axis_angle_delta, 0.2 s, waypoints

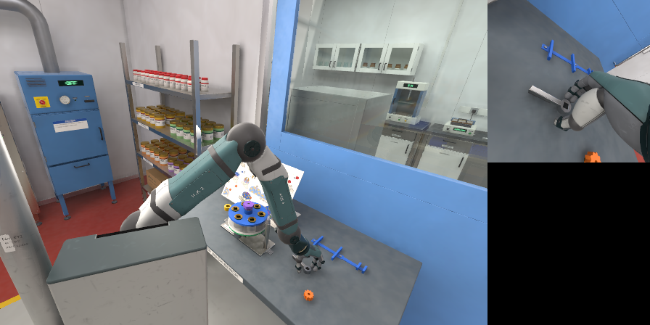R 56 -535 19, 0 0 -100, -4 -100 0, 46, tips 15 16 124, 21 77 126, 4 77 125. Base. Camera -458 -56 729, 85 -33 -40, -34 -94 5

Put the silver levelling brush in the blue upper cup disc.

position: -0.1 -0.3 -0.2; rotation: -0.03 -0.66 0.75 0.2; gripper: 4.6; thumb: 0.0 -0.1 0.0; index: 0.0 0.0 0.0; middle: 0.0 0.0 0.0
base: 0.0 0.0 0.0
